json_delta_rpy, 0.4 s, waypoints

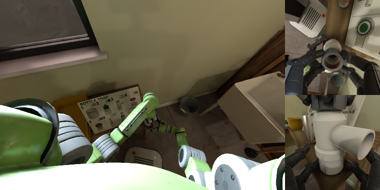R 366 16 829, 19 97 -14, 98 -19 1, 98, tips 19 -56 146, 18 58 146, -18 29 144, -18 -35 147. L 364 21 938, 0 0 -100, 80 60 0, 33, tips 19 24 146, 18 -25 146, -18 -22 146, -18 23 146. Base. Camera 99 13 1671, 52 10 -85, 19 -98 0

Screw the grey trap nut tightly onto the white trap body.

{"right": {"position": {"x": 0.3, "y": -0.1, "z": -0.2}, "rotation": {"roll": 0.0, "pitch": 0.2, "yaw": 0.1}, "grip": 0.77, "thumb": {"thumb_x": 0.0, "thumb_y": -0.6, "thumb_z": -0.1}, "index": {"index_x": 0.0, "index_y": 0.5, "index_z": -0.1}, "middle": {"middle_x": 0.0, "middle_y": -45.4, "middle_z": -22.6}, "ring": {"ring_x": 0.0, "ring_y": 51.3, "ring_z": -24.6}}, "left": {"position": {"x": -0.1, "y": -0.3, "z": -0.8}, "rotation": {"roll": -0.2, "pitch": 0.1, "yaw": -51.4}, "grip": 0.14, "thumb": {"thumb_x": -1.6, "thumb_y": -18.7, "thumb_z": -7.0}, "index": {"index_x": 1.0, "index_y": 28.1, "index_z": -12.0}, "middle": {"middle_x": 1.0, "middle_y": 25.9, "middle_z": -11.0}, "ring": {"ring_x": 1.0, "ring_y": -26.9, "ring_z": -12.0}}, "base": {"forward": 0.0, "left": 0.1, "turn_left": 0.0}}
